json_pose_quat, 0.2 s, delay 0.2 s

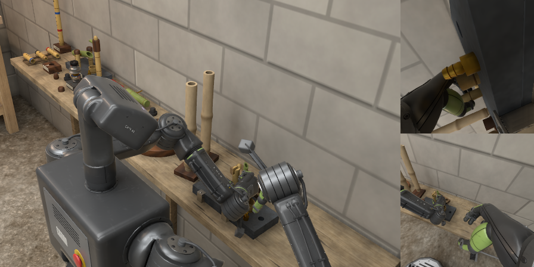R 329 -203 312, -1 42 -91, 100 0 -1, 43, tips 15 18 124, 24 76 125, 6 75 125, -10 40 66, -22 39 59. L 561 95 70, 29 90 -32, -95 30 -2, 19, tips 15 -29 124, 23 -63 125, 7 -63 125, -10 -43 56, -22 -42 51. Base. Camera -300 -657 971, 57 63 -53, 75 -66 4
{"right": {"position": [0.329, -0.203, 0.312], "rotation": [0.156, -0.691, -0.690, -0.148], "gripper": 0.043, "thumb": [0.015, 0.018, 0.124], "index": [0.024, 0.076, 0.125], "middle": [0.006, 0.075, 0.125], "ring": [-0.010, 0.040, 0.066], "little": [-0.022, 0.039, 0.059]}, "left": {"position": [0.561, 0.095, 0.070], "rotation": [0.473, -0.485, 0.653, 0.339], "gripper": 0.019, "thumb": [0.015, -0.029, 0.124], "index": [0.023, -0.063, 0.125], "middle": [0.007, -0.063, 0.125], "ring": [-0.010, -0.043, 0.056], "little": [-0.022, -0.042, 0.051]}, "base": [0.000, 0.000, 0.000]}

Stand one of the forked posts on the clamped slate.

{"right": {"rotation": [0.156, -0.691, -0.690, -0.147], "index": [0.024, 0.075, 0.125], "middle": [0.006, 0.076, 0.125], "little": [-0.021, 0.039, 0.059]}, "left": {"position": [0.558, 0.086, 0.072], "rotation": [0.473, -0.484, 0.653, 0.339], "gripper": 0.043, "thumb": [0.015, -0.016, 0.124], "index": [0.024, -0.078, 0.126], "middle": [0.006, -0.077, 0.125], "ring": [-0.010, -0.041, 0.060], "little": [-0.022, -0.041, 0.054]}}
